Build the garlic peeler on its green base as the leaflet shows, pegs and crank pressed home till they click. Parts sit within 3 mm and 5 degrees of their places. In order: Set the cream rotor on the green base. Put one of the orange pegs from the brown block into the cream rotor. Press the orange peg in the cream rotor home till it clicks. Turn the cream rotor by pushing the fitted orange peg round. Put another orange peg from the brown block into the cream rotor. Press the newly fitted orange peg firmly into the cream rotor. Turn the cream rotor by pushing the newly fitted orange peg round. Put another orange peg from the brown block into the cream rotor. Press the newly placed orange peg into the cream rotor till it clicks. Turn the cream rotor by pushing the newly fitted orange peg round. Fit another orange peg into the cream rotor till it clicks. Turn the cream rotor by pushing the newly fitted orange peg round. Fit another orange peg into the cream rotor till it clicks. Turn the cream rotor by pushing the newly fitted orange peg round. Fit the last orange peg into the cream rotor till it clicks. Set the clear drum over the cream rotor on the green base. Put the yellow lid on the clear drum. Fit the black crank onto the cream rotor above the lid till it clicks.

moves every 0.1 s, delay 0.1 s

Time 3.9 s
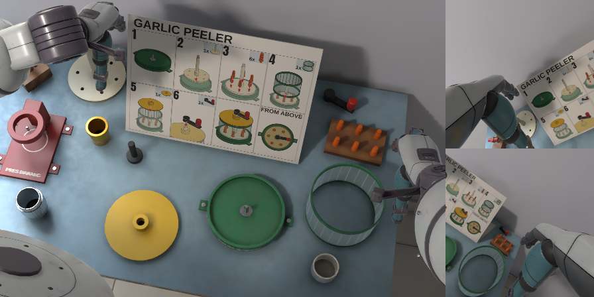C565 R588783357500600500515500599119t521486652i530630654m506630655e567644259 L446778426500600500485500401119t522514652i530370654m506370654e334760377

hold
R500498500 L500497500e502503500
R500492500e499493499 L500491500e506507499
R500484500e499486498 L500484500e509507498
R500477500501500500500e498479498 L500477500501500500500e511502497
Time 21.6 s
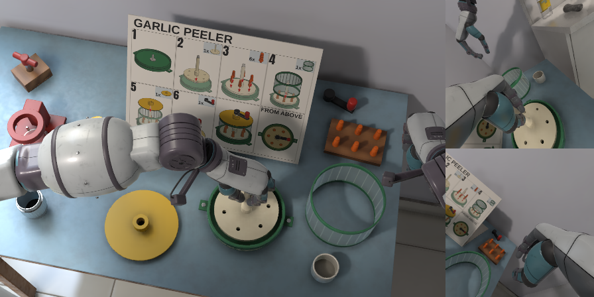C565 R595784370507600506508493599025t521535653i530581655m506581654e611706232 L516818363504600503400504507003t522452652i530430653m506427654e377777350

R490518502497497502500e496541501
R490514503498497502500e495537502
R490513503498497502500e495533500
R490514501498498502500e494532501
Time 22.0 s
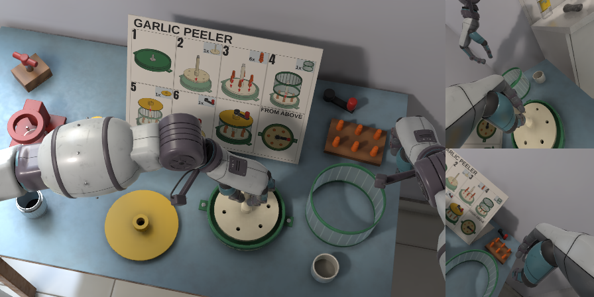C565 R591790371505600503504497600025t521535653i530581655m506581654e609721232 L516818363504600503400504507003t522452652i530430653m506427654e377777350

R491510502499498502500e494528502
R491509502499498502500e494526502
R491510502499498501500e494523502
R493506502499498501500e495518503
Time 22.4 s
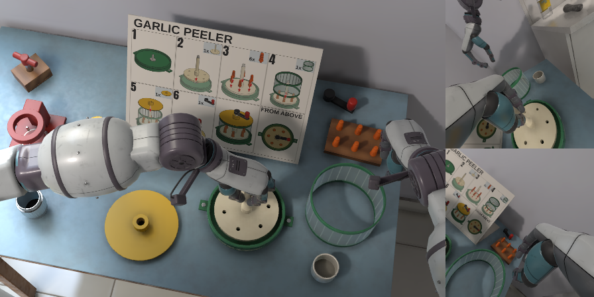C565 R587795371502600501502499600025t521535653i530581655m506581654e607732233 L516818363504600502400504507003t522452652i530430653m506427654e377777350

R494506501499498501500e496514501
R495506500e497511501
R496503500499499501500e497509501
R498501501
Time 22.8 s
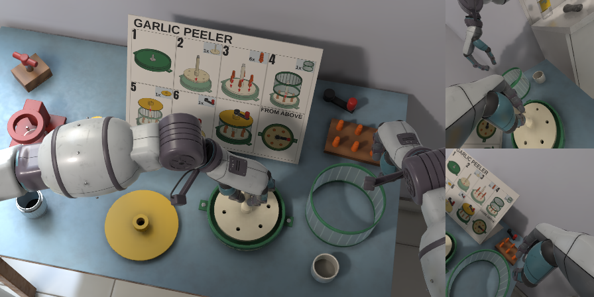C565 R585797372501600500499500600025t521535653i530581655m506581654e605736233 L516818363504600502400504507003t522452652i530430653m506427654e377777350

hold
hold
hold
R498505509500498500500 L500501500500501500500t499488496i500506498m500508496
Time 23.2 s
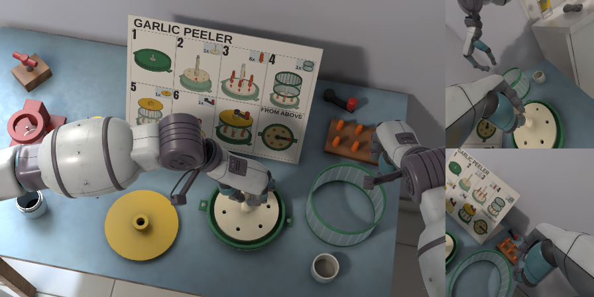C565 R584797372500600500499500600025t521535653i530581655m506581654e605737234 L516818363504600502400504507003t522452652i530430653m506427654e377777350

R495512519500495500500 L500502500500502500500t500496499i500502500m500503499
R491521533500491500500 L500502501t500501500i500499500m501500500
R489525544500487500500 Lm501499500
R487529550500484500500 Lt500501500i500499500
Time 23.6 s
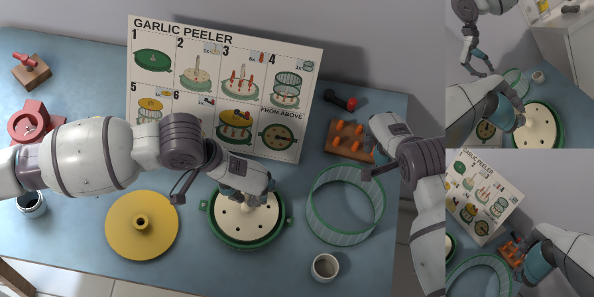C565 R582804383500600499488501599025t521535653i530581655m506581654e600750245 L516818363504600502400504509006t522454653i530428654m506426654e377777350

R486529552501482500500 Li500499500m500499500
R486530551501481500500 L501498500t500502500i500497500m500498500
R486530550501481500500 L501494500t500509500i500492500m500493500
R487530546501484500500 L501483500t499514500i499486501m500488500
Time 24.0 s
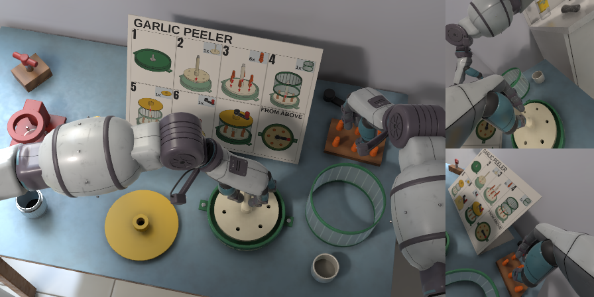C565 R576816404499600499462500593025t521535653i530581655m506581654e590763269 L516818363504600502400504509013t522457653i530425654m506423654e378777350

R489531539501487499500 L501472501i500490501m500491500
R493529523501492499500 L501461500t500506500i500496500m500497500
R497525508 L497457501i500501500
R501515499 L482465507i500501500
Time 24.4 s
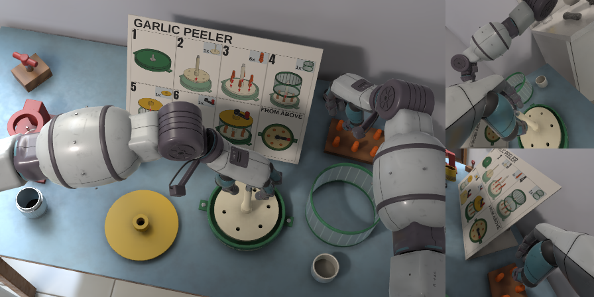C565 R573827415500600500451500587025t521535653i530581655m506581654e581768282 L516804363505600503400504508032t521468653i530416654m506415654e378772354

L464478515
L448492522499500501500
L440499527
L437503529499500502500
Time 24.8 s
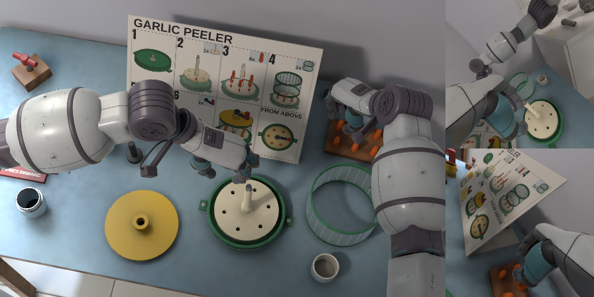C565 R573829415500600500451500587025t521535653i530581655m506581654e581769282 L498798371504600503400504509032t522468653i530416654m506415654e362767355

L437503528499500502500
L438503527499500502500
L438504527e451484489
L438503529499500502500
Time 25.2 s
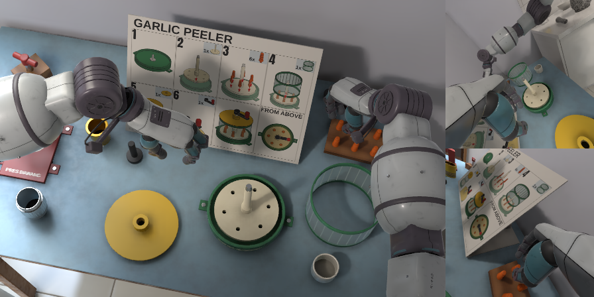C565 R573829415500600500451500587025t521535653i530581655m506581654e581769281 L473799381502600502400502509032t522468653i530416654m506415654e342762350

L438503529499500502500
L441509527
L448516523499500501500
L465523515
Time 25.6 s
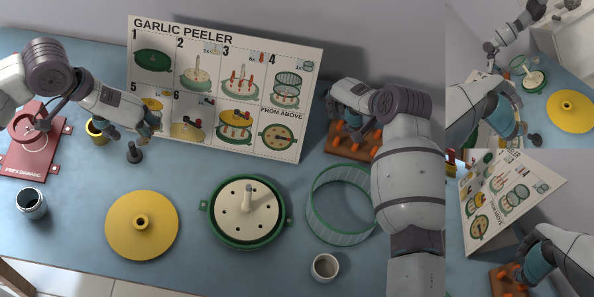C565 R573829415500600500451500587025t521535653i530581655m506581654e581769282 L450803392501600501400501509032t522468653i530416654m506415654e326758344

L483524507499500501500
L496517502
hold
L501501500
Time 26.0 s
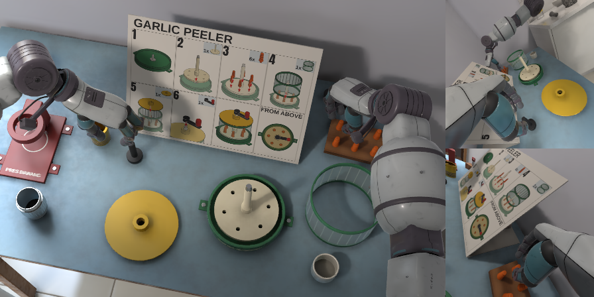C565 R573829415500600500451500587025t521535653i530581655m506581654e581769282 L446809394501600500400501509032t522468653i530416654m506415654e324759342

hold
hold
hold
R502502502t500503500i500498500m500499500
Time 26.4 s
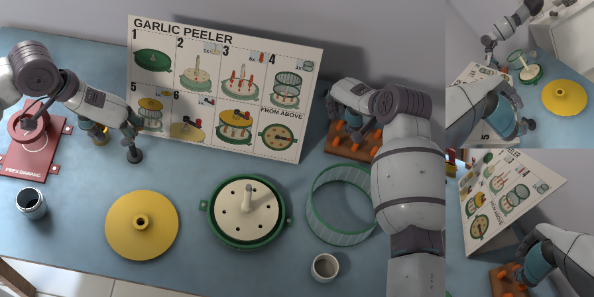C565 R573829415500600500451500587025t521535653i530581655m506581654e581769282 L445809394500600500400500509032t522468653i530416654m506415654e324759342

R503506503t500506500i500494500m500495500
R502512503t500506500
R500517501t500506500i500494500m500495500
R500518500t500505500i500494500m500495500
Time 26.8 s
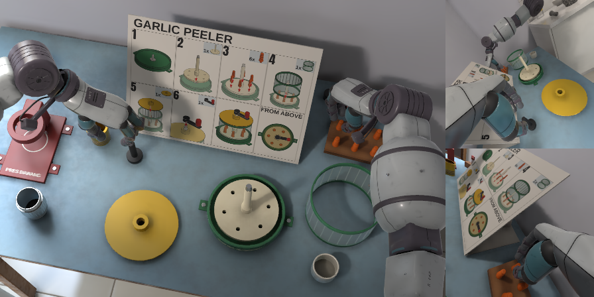C565 R574833416500600500451500587014t521541654i530575655m506576654e579770283 L446809394500600500400500509032t522468653i530416654m506415654e324759342

R501514499t500505500i500494500m500495500
R500508500t500505500i500494500m500495500
Rt500505500i500494500m500495500
Rt500501499i500498499m500500499
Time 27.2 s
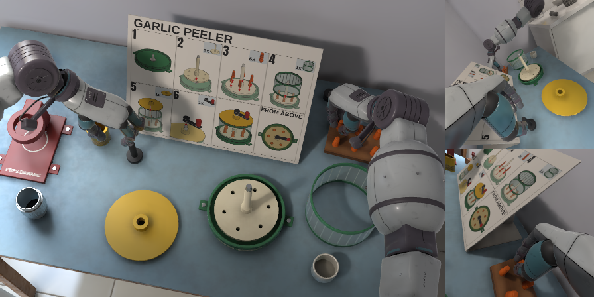C565 R574836416500600500451500587003t521546654i530568655m506570655e578771283 L446809394500600500400500509032t522468653i530416654m506415654e324759342

R500499500t501507497i500496498m500499499
R500490500t501513495i500493496m500497498
R500477500500499500500t502515495i500491496m500495498
R501460501500498500500t501513496
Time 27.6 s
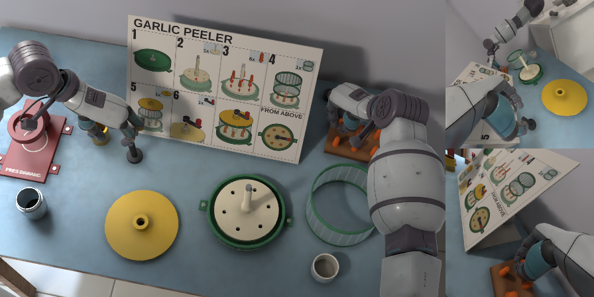C565 R574833416500600500451500587000t522550652i530564653m505571655e579770283 L446809394500600500400500509032t522468653i530416654m506415654e324759342

R501448500500496501500t500508498i499496499
R501438501500495501500t500506498
R500435500500493501500t500508497
R500434501500493501500t500510496i500494497m501494497
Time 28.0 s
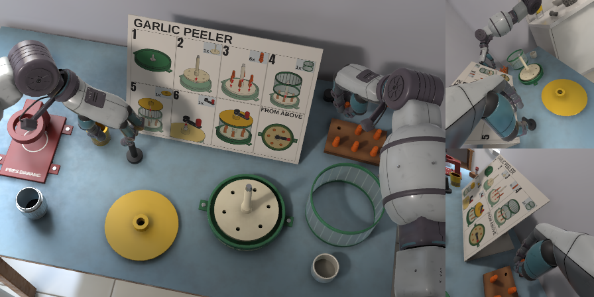C565 R574810416500600501445499584000t522549652i529564653m505571654e585763284 L446809394500600500400500509032t522468653i530416654m506415654e324759342

R499434500500492501500t501511496
R496435497500491501500m501493497e512475508
R490440492501491502500i499494498
R475460479501491502500
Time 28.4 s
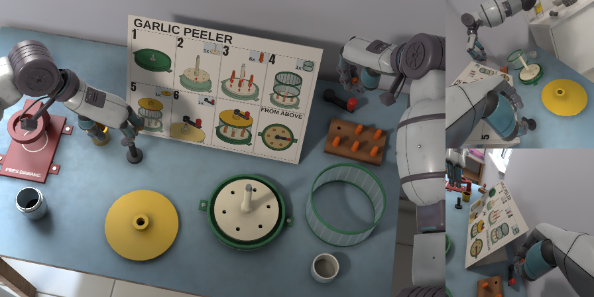C565 R572784414499600502436498577000t522549652i530564653m506571654e589754286 L446809394500600500400500509032t522468653i530416654m506415654e324759342

R460481467500490502500
R451497458500490501500
R449499457500490501500t501512496m501494498
R449501457500490502500
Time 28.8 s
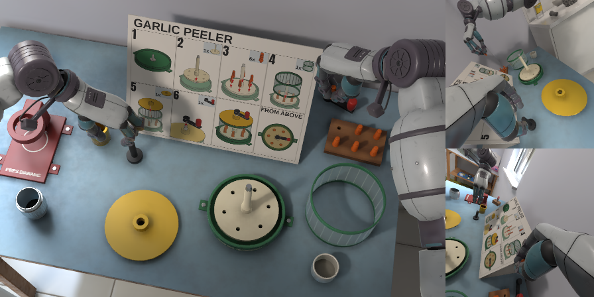C565 R555780400498600504427496568000t522550652i529564653m506571655e593755276 L446809394500600500400500509032t522468653i530416654m506415654e324759342

R449500457500489502500
R449501457500489502500
R450502458500490502500
R453512461500490503500
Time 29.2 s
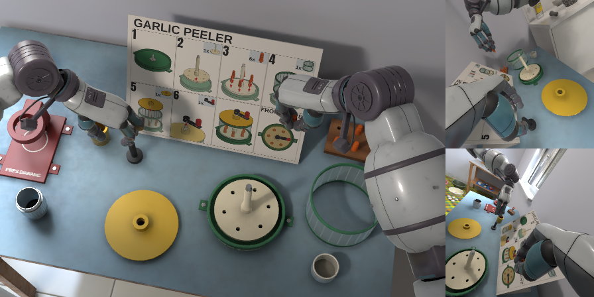C565 R535780383497600504418495557000t521550652i529563653m506572655e595756267 L446809394500600500400500509032t522468653i530416654m506415654e324759342

R460525467500490502500m500493497
R476544479500491502500
R490558492500491502500
R499566499500492502500t501511497i500495498m500494497
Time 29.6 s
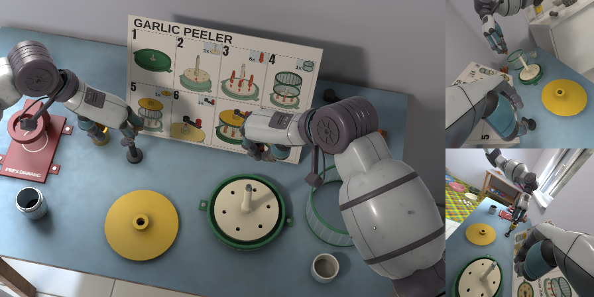C565 R524795374494600505411493546000t521550652i529564653m506571655e593762261 L445809394500600500400500509032t522468653i530416654m506415654e324759342

R500567500501493501500t501509497i500496498m501495497
R500565499501494500500t501511496i500495498m501494497
R500560498501495500500t502512496i500494498
R500547499500496500500t501512496
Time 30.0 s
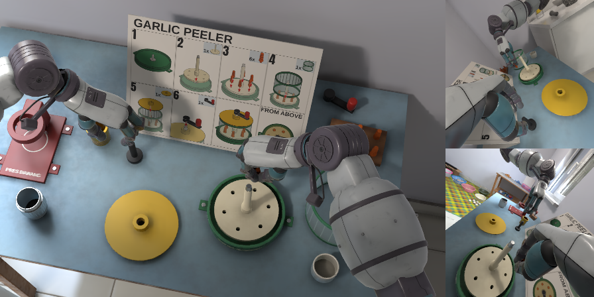C565 R524820374493600505408491538000t522550652i530563653m506571655e587771259 L446809394500600500400500509032t522468653i530416654m506415654e324759342

R500534499
R500517501
Rt501510497i499495498
R500500500t501509497i499496498
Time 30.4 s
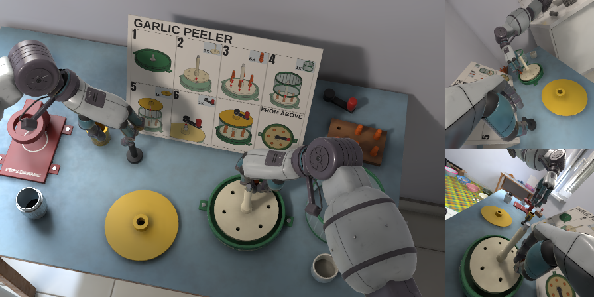C565 R524830374492600504407491536000t522549652i530563653m506571655e584774259 L446809394500600500400500509032t522468653i530416654m506415654e324759342

Rt501508498i500497499m500495498
Rt501508497
Rt501510496i500495498m500494497
R499501499500500501500t501511496
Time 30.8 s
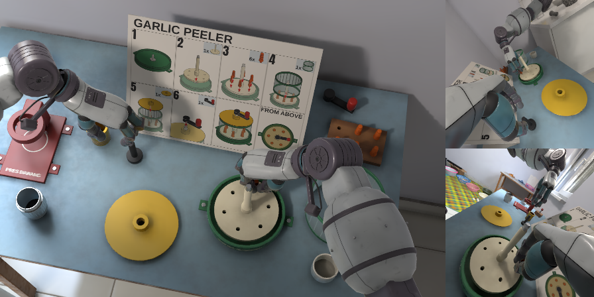C565 R524830374493600504407492536000t522549652i530563653m505571655e584774259 L446809394500600500400500509032t522468653i530416654m506415654e324759342

hold
R499502499500500501500m501494498
R500502499
R500505499
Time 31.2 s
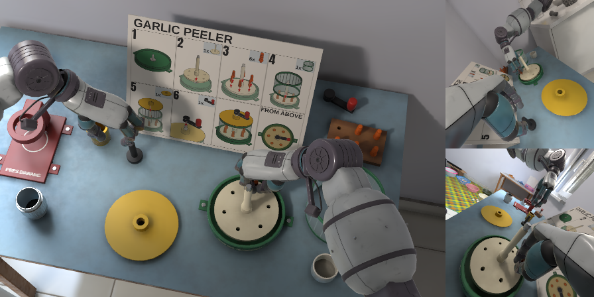C565 R524830374491600504407490536000t522549652i530563653m505571655e584774258 L446809394500600500400500509032t522468653i530416654m506415654e324759342

R500507500
R500509500
R501511500
R501514500t500512496i499494498
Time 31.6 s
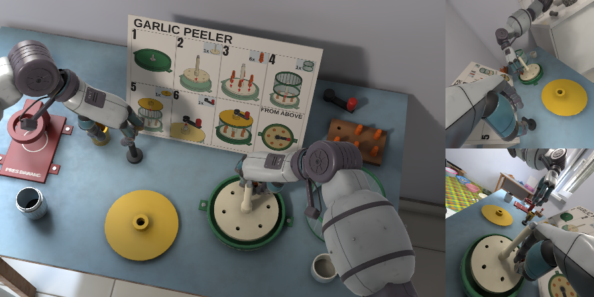C565 R524832374491600505407490536000t522550652i530563653m505571654e583775258 L445809394500600500400500509032t522468653i530416654m506415654e324759342

R501514500t501513495i499493497m501493497
R501510500t501515495i499492497
R501503500t501516494i499491496
R500498499m501492497
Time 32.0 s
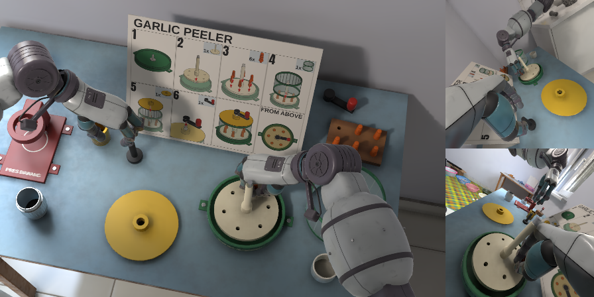C565 R524835373491599505407490536000t521550652i530564653m506571654e583776258 L445809394500600500400500509032t522468653i530416654m506415654e324759342

R500496499
L500499501
hold
hold
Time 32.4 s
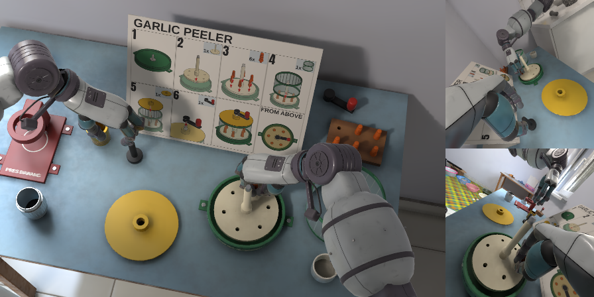C565 R524834373491600504407490536000t521550652i530563653m506571655e583776258 L445809394500600500400500509032t522468653i530416654m506415654e324759342

hold
R499499500t501514495i500492497
R499499501t501511497i500494498m501493497
R500501501
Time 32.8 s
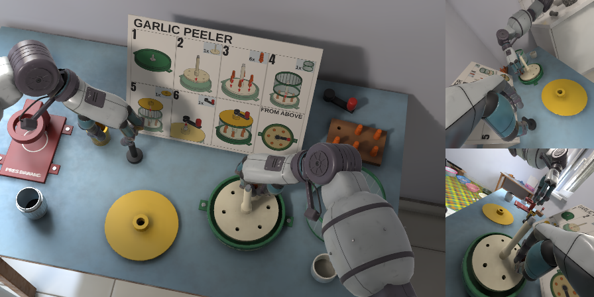C565 R524834374491600505407490536000t521550652i530563653m506571655e583775258 L445809394500600500400500509032t522468653i530416654m506415654e324759342

R501505500t501512496
R501510500
R500513500i499494497
Rt501514495i499492496m500492496
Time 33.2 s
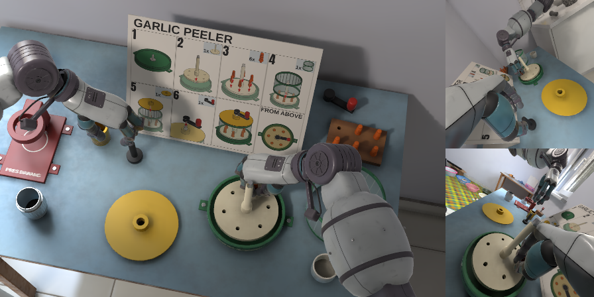C565 R524835374491599505407490536000t521550652i530563654m506571655e582776258 L445809394500600500400500509032t522468653i530416654m506415654e324759342

Rt502516494i499491496m500492497
R500506499t503518493i499490496
R500501499
R499500499
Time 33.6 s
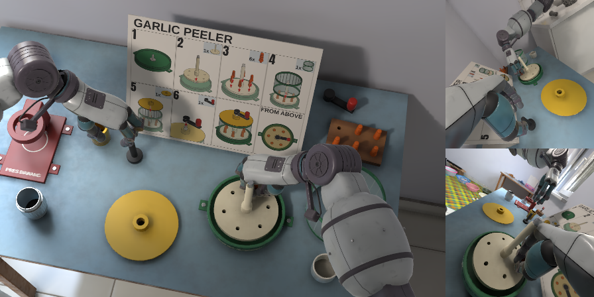C565 R524835373491600505407490536000t521551652i530563654m505572655e583776258 L445810394500600500400500509032t522468653i530416654m506415654e324759342

hold
hold
hold
R500500500
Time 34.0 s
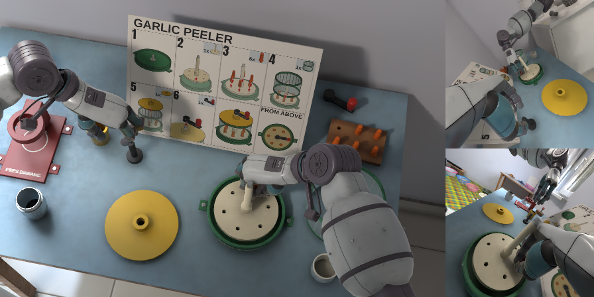C565 R524835373491600505407490536000t521551652i530563654m505572655e583776258 L445809394500600500400500509032t522468653i530416654m506415654e324759342

Rt501509497i500495498m501496498
R500500499t500501500i500499500m500499500
Rt500499500i500501500m500501500
hold
Rt500499500i500501500m500501500
Ri500502500m500501500
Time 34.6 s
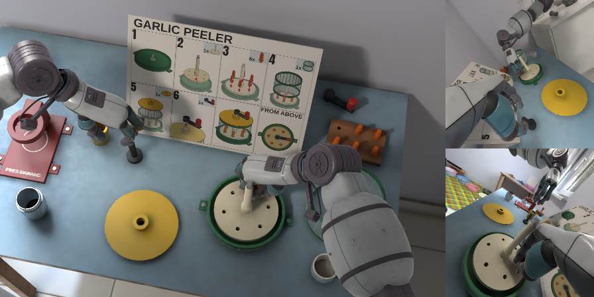C565 R524834373491600505407490536000t521549652i530565654m505574655e583776258 L445809394500600500400500509032t522468653i530416654m506415654e324759342

Rt500496500i500506500m500505500
Rt501490500i500515500m501509499
Rt501485501i499519501m501511499
Rt501485501i499512501m501505500
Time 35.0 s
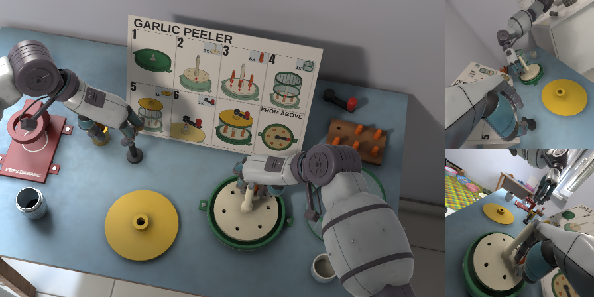C565 R524835373491600504407490536019t521541652i530578654m505582654e583776258 L445809394500600500400500509032t522468653i530416654m506415654e324759342

Rt500488500i500503500m501499500
R500501500t500492500i500498500
hold
Rt500498501m500499500
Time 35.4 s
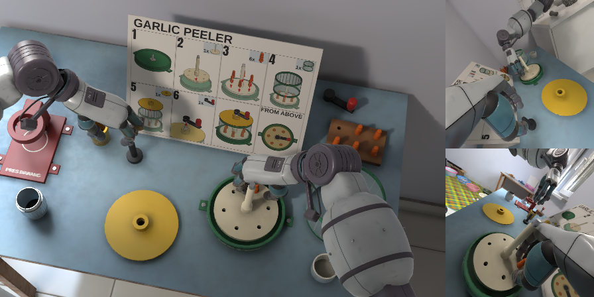C565 R524834373491600504407490536031t521530653i530581654m506581654e583776258 L445809394500600500400500509032t522468653i530416654m506415654e324759342

Rt500499501
R500500500t500501501
R500499500
Rt500502500
R500500500t500503500
Rt500503500
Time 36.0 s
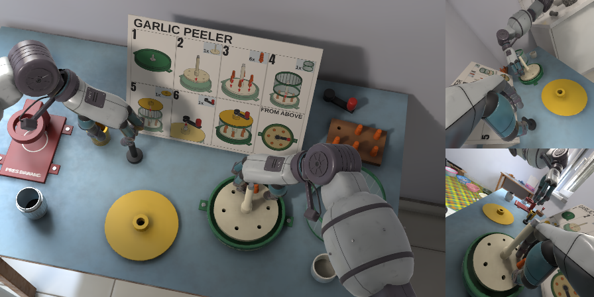C565 R524834373491600504407490536029t521532653i530581654m506581654e583776258 L445809394500600500400500509032t522468653i530416654m506415654e324759342

Rt500503500
R500499500t500503500
R500493500
R500486500
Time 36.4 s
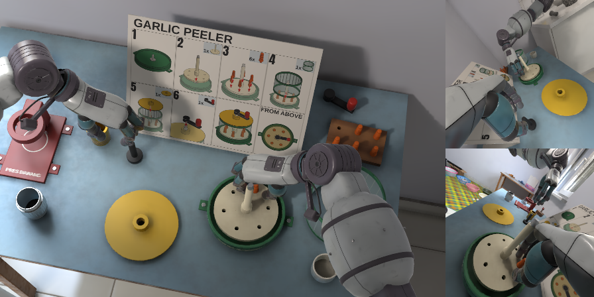C565 R524833373491600504407490536025t522535654i530581654m506581654e583775258 L445809394500600500400500509032t522468653i530416654m506415654e324759342

R500481500
R502481500
R506484502
R511489504
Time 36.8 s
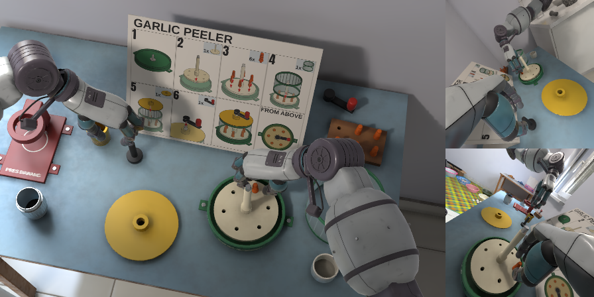C565 R525826373492600505407490536025t522536653i530581654m506581654e585773258 L445809394500600500400500509032t522468653i530416654m506415654e324759342

R514495505
R514498504
R509500503
hold
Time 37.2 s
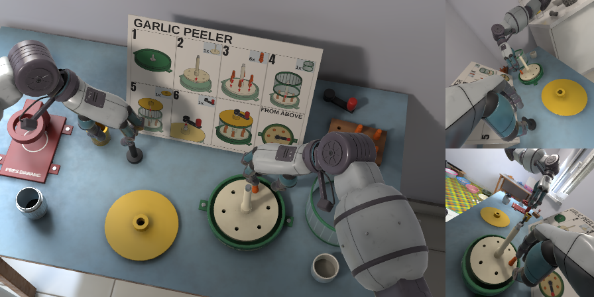C565 R529824375491600504407490536025t522536653i530581654m506581654e586771259 L445809394500600500400500509032t522468653i530416654m506415654e324759342

R500500500
hold
hold
R499503499
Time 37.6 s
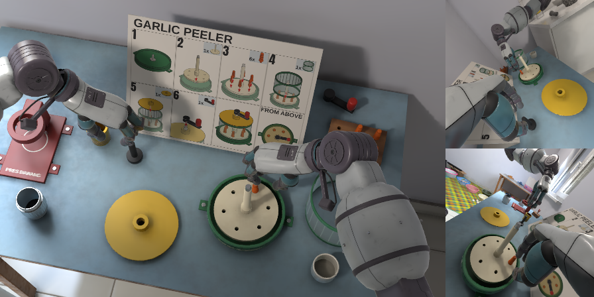C565 R529824375491600504407490536025t522536653i530581654m506581654e586771259 L445809394500600500400500509032t522468653i530416654m506415654e324759342

R498505498
R498507499
R499508501
R501511502
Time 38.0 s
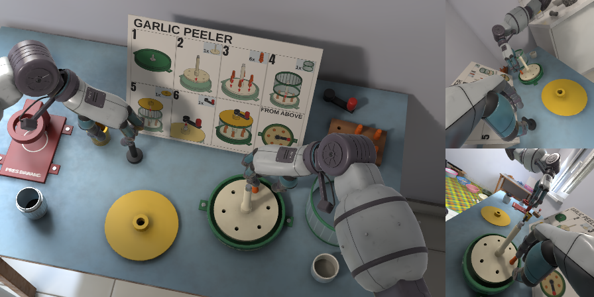C565 R529827375491600504407490536025t522536653i530580654m506581654e586772258 L445809394500600500400500509032t522468653i530416654m506415654e324759342

R501513502
R501513501
R501510500i500502501
R501506499i500503502
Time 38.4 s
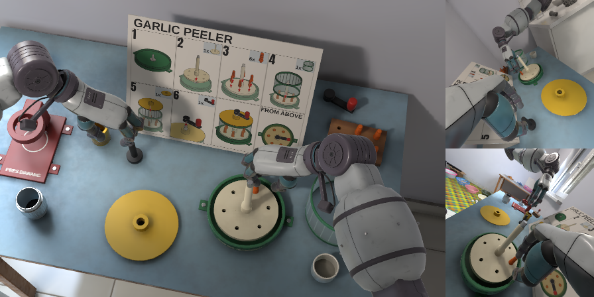C565 R529827375490599505407489536024t522536654i530578653m506581654e585773259 L445809394500600500400500509032t522468653i530416654m506415654e324759342

R501501499i501504502
R500498499i501504502
R499495499
R498495499
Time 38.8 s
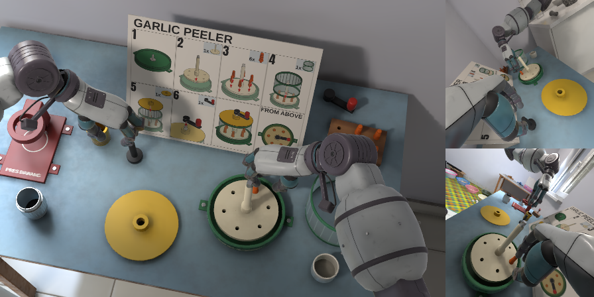C565 R529827375491599504407490536026t522536654i530582655m506581654e586772259 L446810394500600500400500509032t522468653i530416654m506415654e324759342

hold
R500499500i500499499
hold
hold
Ri499499500e506491502
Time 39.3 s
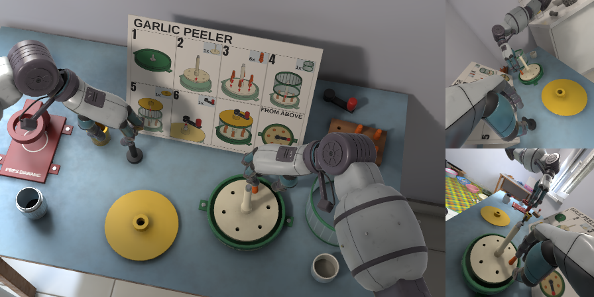C565 R529826375491600504407490536025t522536654i530581654m506581654e586772259 L445809394500600500400500509032t522468653i530416654m506415654e324759342

Re513480504
Re518473506
Re517472507
Re516473507
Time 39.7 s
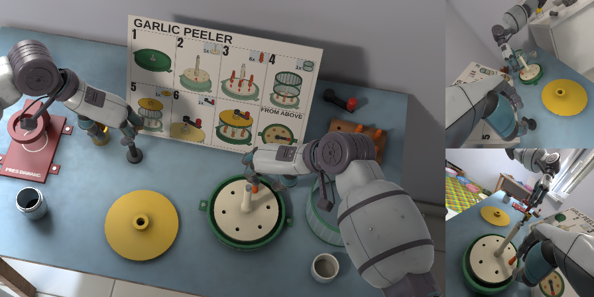C565 R529826375492600504407491536025t522536654i529580655m506581654e592763261 L445810394500600500400500509032t522468653i530416654m506415654e324759342

R501499501e514473508
Re513475508
Re511476508
Re510477508
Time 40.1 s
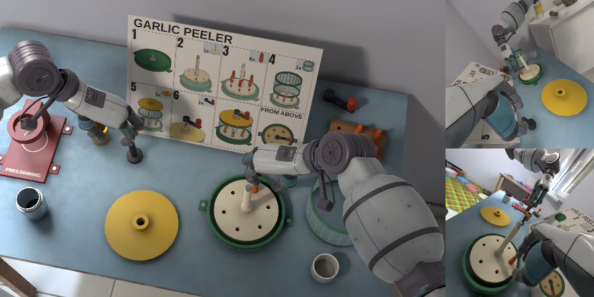C565 R529826375492600504407491536025t522536654i529580655m506581654e597753264 L445809394500600500400500509032t522468653i530416654m506415654e324759342

Re509477508
Re508478508
Re507479508
R501499500e506479508
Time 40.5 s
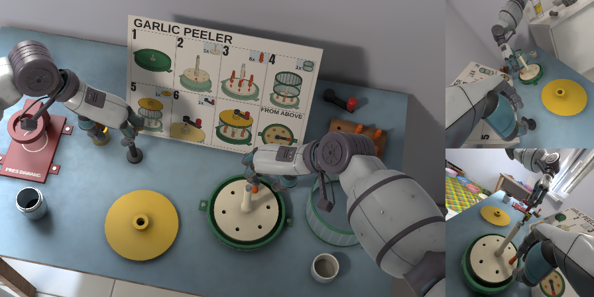C565 R529826375491600504407490536025t522536654i529580655m506581654e600744267 L445809394500600500400500509032t522468653i530416654m506415654e324759342

Re504486506
hold
hold
hold
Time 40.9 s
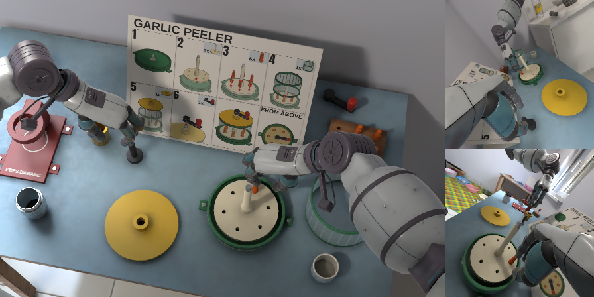C565 R529826375491600504407490536025t522536654i529580655m506581654e601740269 L445809394500600500400500509032t522468653i530416654m506415654e324759342

hold
hold
R494501503
R489502506
R486506505
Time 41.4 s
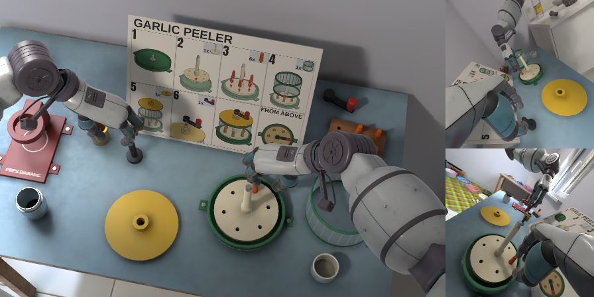C565 R528826375491600504407490536025t522536654i529580655m506581654e601741270 L445809394500600500400500509032t522468653i530416654m506415654e324759342

R487509503
R492512500
R499512500
R509509498
